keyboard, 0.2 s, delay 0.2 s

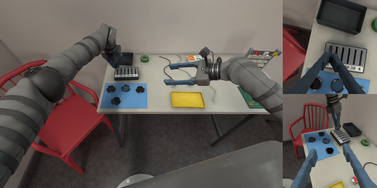R 130 429 442, -79 46 40, 33 -23 92, 70. L -154 545 640, -2 94 34, 100 0 5, 4. Camera 637, 0 79 61, 100 0 0

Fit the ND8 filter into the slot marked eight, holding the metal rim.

L> f6 x4
